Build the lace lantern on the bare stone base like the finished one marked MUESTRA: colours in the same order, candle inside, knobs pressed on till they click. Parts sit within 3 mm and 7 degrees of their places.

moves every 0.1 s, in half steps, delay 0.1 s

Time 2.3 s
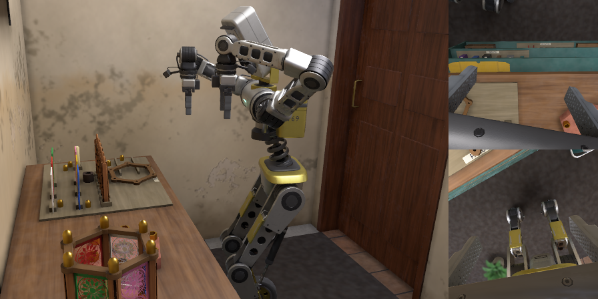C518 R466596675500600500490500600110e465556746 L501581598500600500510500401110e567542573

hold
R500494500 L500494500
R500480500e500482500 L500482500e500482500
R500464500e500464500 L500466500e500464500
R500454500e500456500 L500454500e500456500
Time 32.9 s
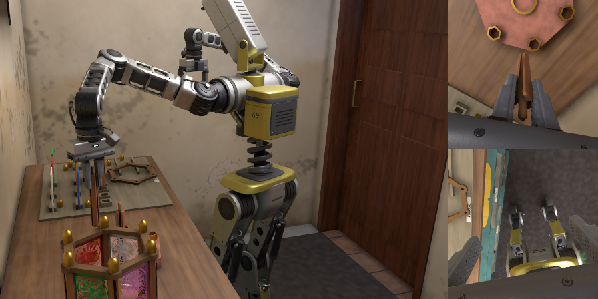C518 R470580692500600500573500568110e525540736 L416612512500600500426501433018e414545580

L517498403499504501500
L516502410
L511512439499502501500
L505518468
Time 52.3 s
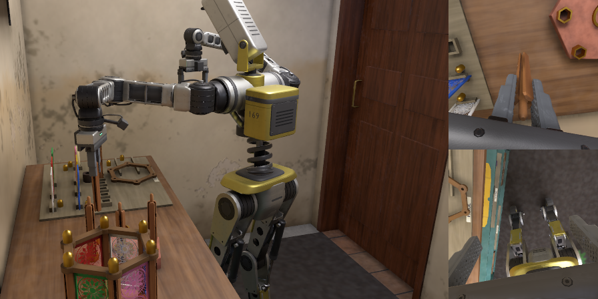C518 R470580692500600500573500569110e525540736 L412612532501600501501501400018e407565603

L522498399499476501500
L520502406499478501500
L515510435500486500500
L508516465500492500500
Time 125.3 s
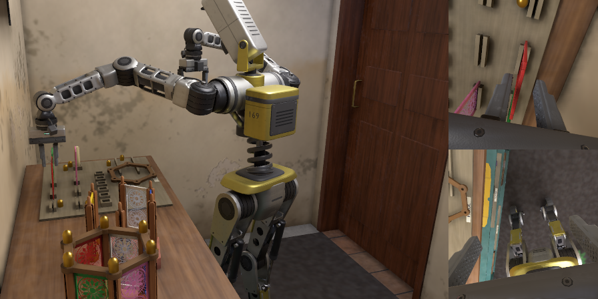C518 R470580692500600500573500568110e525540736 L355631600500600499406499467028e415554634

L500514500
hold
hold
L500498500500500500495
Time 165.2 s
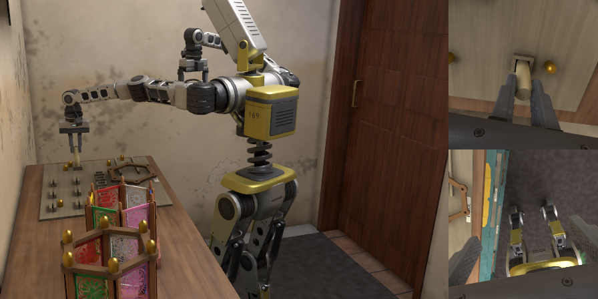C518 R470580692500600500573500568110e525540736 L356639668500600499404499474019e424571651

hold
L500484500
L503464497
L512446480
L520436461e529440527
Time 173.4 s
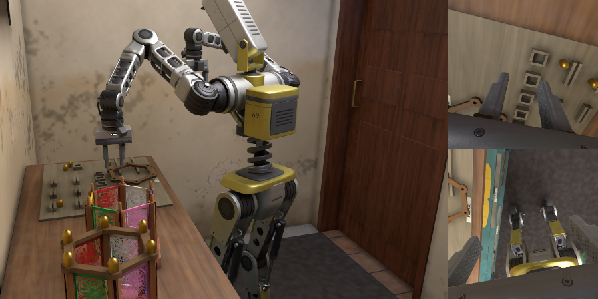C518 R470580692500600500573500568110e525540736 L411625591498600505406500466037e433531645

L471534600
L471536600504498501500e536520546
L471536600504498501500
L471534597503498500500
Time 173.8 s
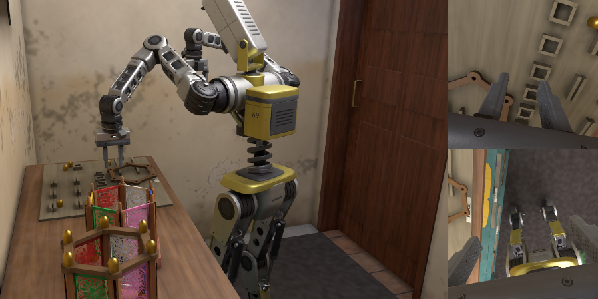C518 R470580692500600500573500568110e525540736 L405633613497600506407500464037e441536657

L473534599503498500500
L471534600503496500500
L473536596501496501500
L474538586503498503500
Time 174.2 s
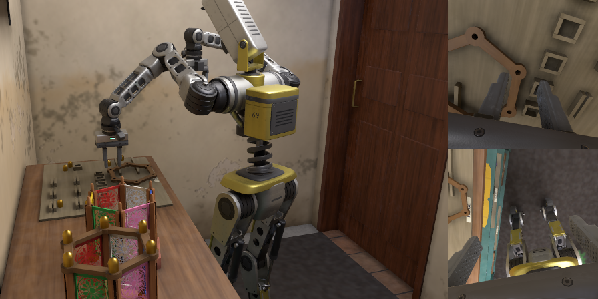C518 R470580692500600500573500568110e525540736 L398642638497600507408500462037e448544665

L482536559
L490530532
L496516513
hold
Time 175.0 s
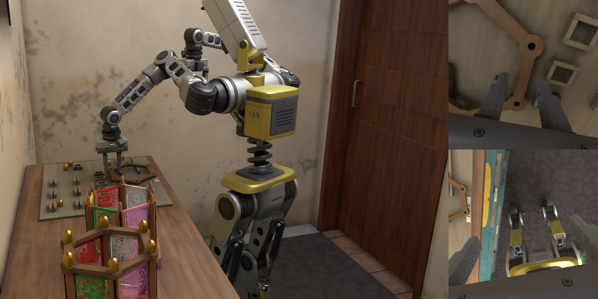C518 R470580692500600500573500568110e525540736 L396650644496600508408500461037e447550666

L500524500
L500514500
hold
hold
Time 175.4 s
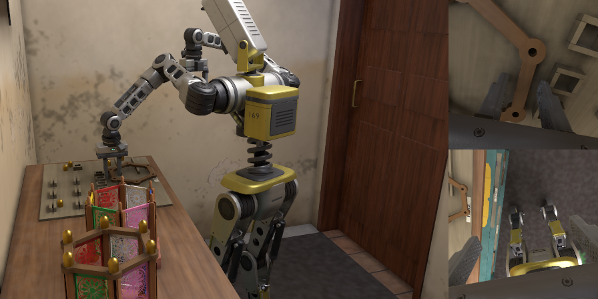C518 R470580692500600500573500568110e525540736 L396654644496600508408500461037e446552666

L500500500500500500464
hold
hold
hold
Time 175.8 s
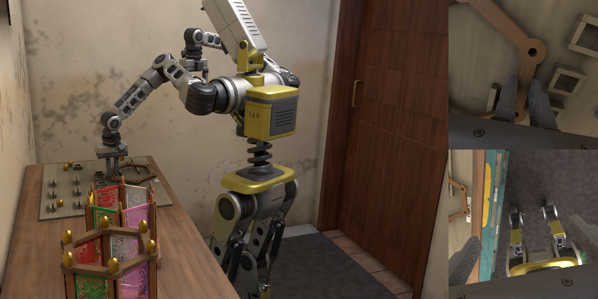C518 R470580692500600500573500568110e525540736 L396654644496600508408500461015e446552666

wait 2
L500484497
L502464490
L506446466500502500500
L509436441499504499500
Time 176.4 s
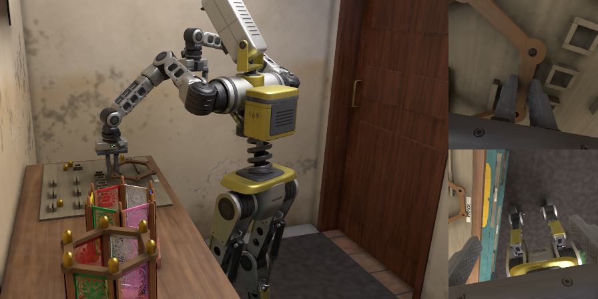C518 R470580692500600500573500568110e525540736 L397647641496600508408499462015e447548665

L513440418500504497500
L514450405499504499500
L514456403499504499500
L516456401499504499500e465464458
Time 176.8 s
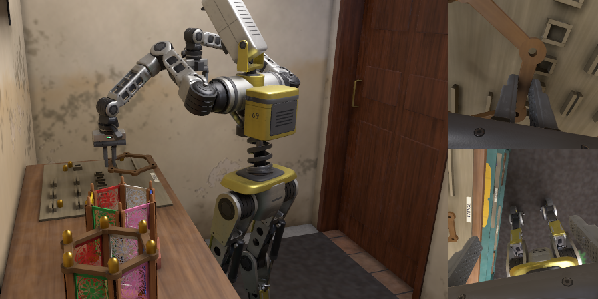C518 R470580692500600500573500569110e525540736 L400635621497600508406500465015e443539659

L516456401497504500500e465464453
L516456401497504500500e467468451
L516454401497504497500e467472449
L514454403497504497500
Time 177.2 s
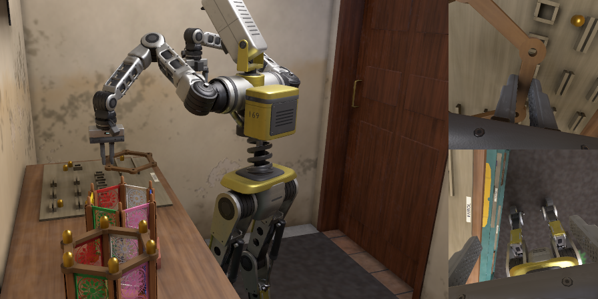C518 R470580692500600500573500568110e525540736 L404623596498600506405500468015e435531648

L514456403497504500500
L516456401497504500500
L514456400499504499500
L513456401499504499500
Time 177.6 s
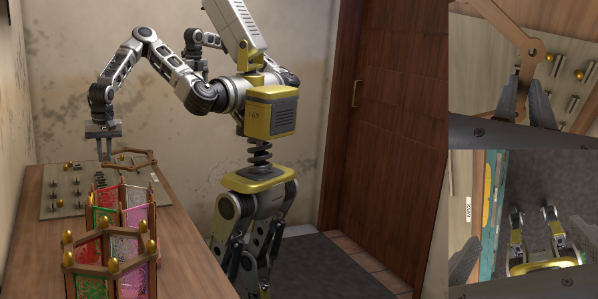C518 R470580692500600500573500568110e525540736 L407614574499600505404500471015e429526634

L514456403497504500500
L516456401497504500500e486482428
L514460400499504499500e486484422
L514464397497504500500e486490419
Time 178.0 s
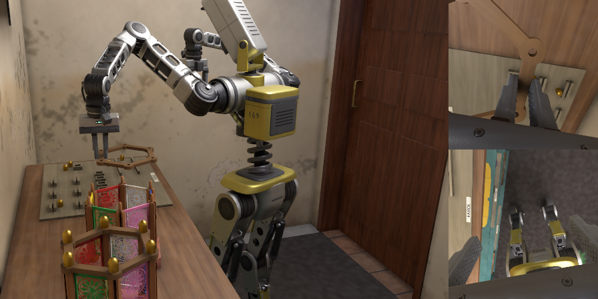C518 R470580692500600500573500568110e525540736 L410605555499600504403500474015e425523617

L516472396497504500500e487496418
L516480396497504500500e489504414
L515486394496504499500e493510409
L516492393496504499500
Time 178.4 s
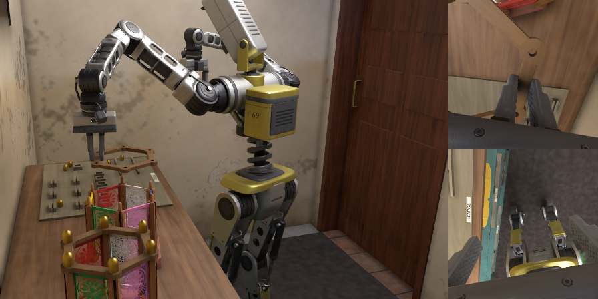C518 R470580692500600500573500568110e525540736 L414600531500600502403500477015e422523598

L516494393497504500500
L516496393497506500500
L514504400
L513514413497504500500
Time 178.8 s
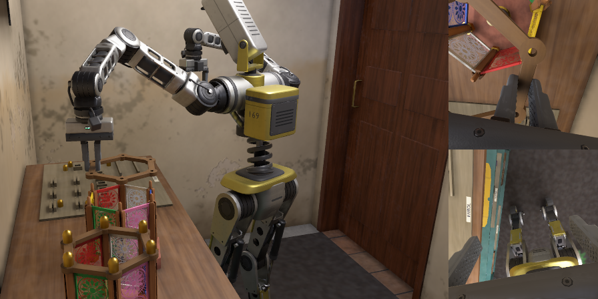C518 R470580692500600500573500569110e525540736 L418600508500600501402500481015e423529577

L508522442
L503526475
L500516492e493516493
hold
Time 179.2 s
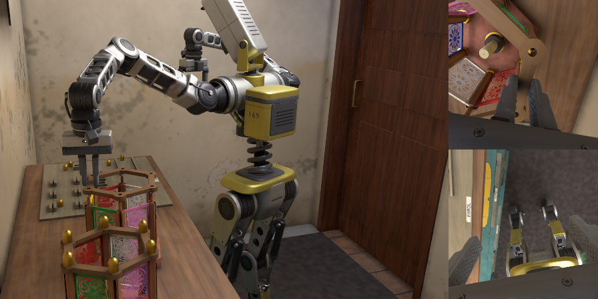C518 R470579692500600500573500568110e525540736 L419605500500600500402500482015e424534570

L500500500
hold
hold
hold
L497508503
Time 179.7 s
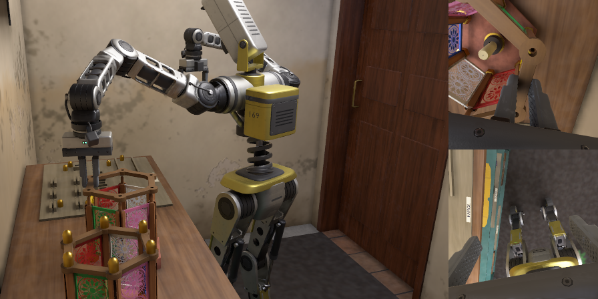C518 R470580692500600500573500568110e525540736 L419605500500600500402500482015e423534570

L496516504
L497524503
L499526501
L500526500
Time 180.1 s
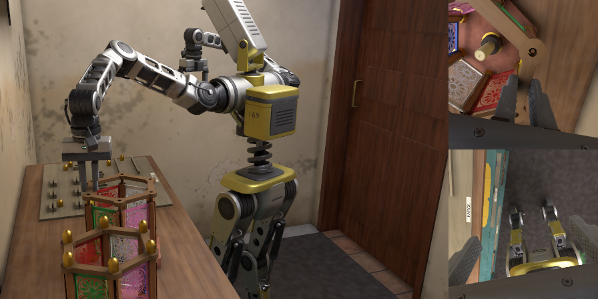C518 R470580692500600500573500568110e525540736 L418610500500600500402500482015e423536570

L500522500
L500512500
hold
hold
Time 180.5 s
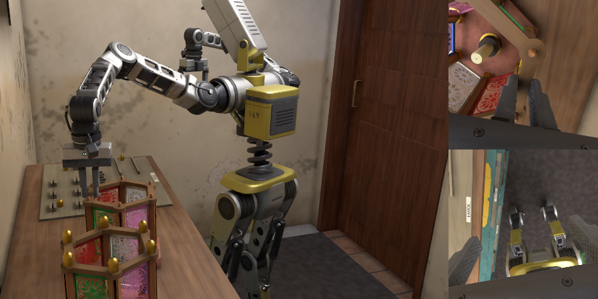C518 R470580692500600500573500568110e525540736 L418612500500600500402500482015e423537569

L499506501500500500517
hold
L500506500
hold
L500496500
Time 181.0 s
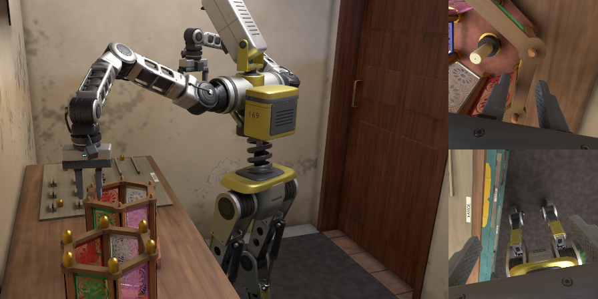C518 R470580692500600500573500568110e525540736 L418613500500600500402500482032e422537569

L499484501
L499470504500502500500
L494460520500510500500
L488458537500520500504
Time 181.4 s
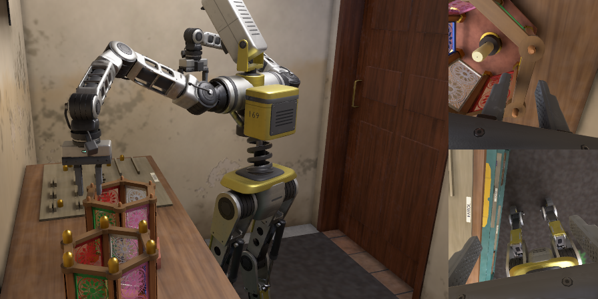C518 R470580692500600500573500568110e525540736 L417607502500600500401500485032e423534572

L482472551500528500500
L479492562501534499500
L478508566501536499500
L478518566500536500500
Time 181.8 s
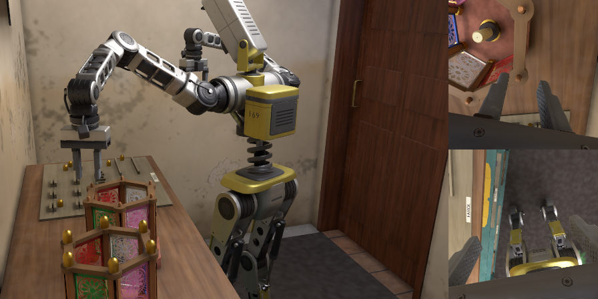C518 R470580692500600500573500568110e525540736 L414604513500600500400500506036e422527583

L478526566501534501500
L479530568501534501500
L479536568500536500500
L478540566500536500500
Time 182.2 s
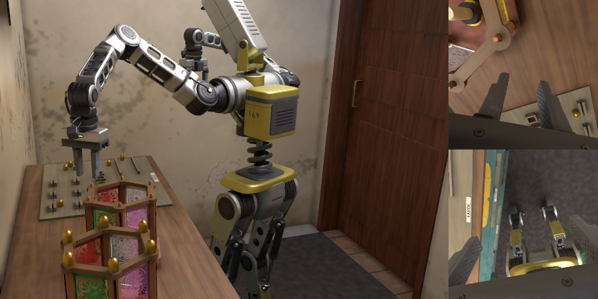C518 R470580692500600500573500568110e525540736 L409610528500600500406500533036e422524593

L478542566500534500500
L479542565500534500500
L479540565500536500500
L478540566503536500500
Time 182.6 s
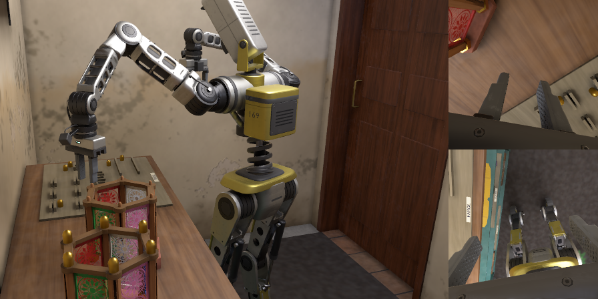C518 R470580692500600500573500568110e525540736 L404619542500600499418500557036e422523600

L478542566503534500500
L478542566500534500500e503498514
L478540566500536500500e501500513
L478540566501536501500e497506514
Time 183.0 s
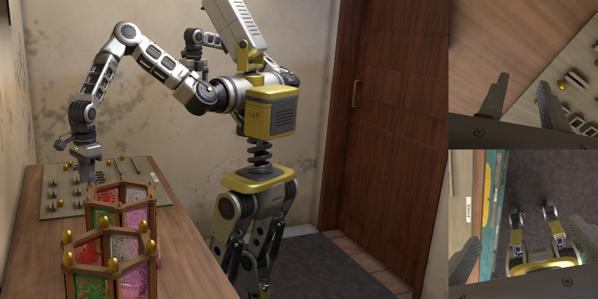C518 R470580692500600500573500568110e525540736 L399629557500600500437500577036e422523603

L479542565501534501500e493510515
L479542565500534500500e490512515
L479544565500534500500e488516514
L479546559500532500500
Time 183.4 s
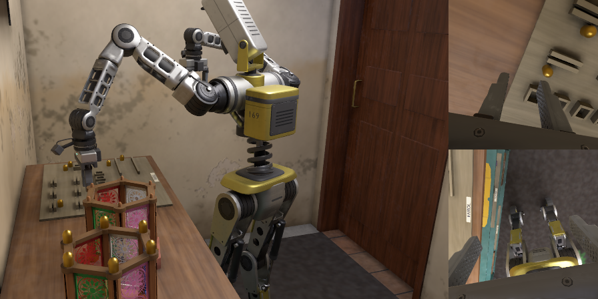C518 R470579692500600500573500569110e525540736 L394638572500600500460500592036e420526607

L487540541501522501500
L493530521501510501500
L497518508
hold
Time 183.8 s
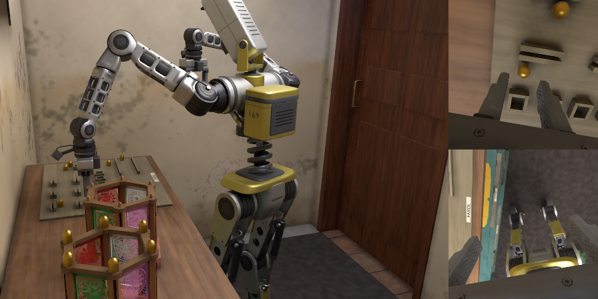C518 R470580692500600500573500569110e525540736 L391646579500600500473500596036e417530607

L500500500500500500500
hold
hold
L501508499
L503520497
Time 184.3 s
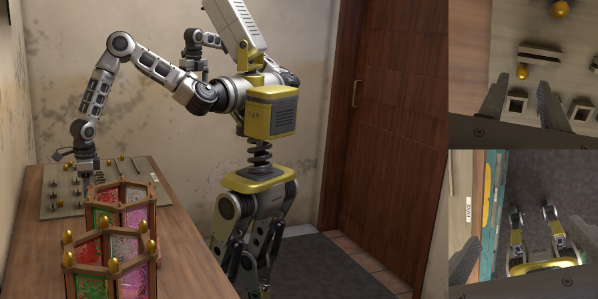C518 R470580692500600500573500568110e525540736 L391647580500600500473500596036e417531607

L501532499
L501538499
L500530500
L500520500
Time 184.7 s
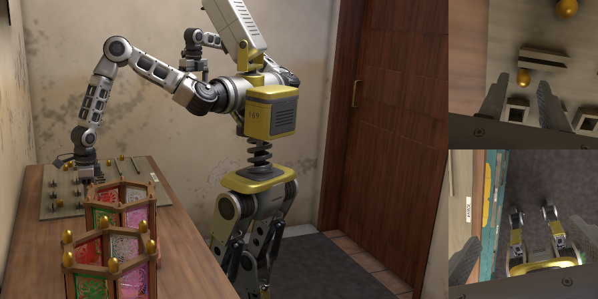C518 R470580692500600500573500568110e525540736 L392654579500600500473500596036e414536604

L500510500
L500504500
hold
L500500500500500500464
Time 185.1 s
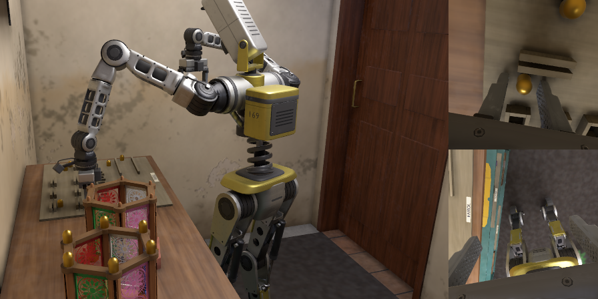C518 R470580692500600500573500568110e525540736 L392656579500600500473500596036e414537603

hold
hold
hold
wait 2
L500482500
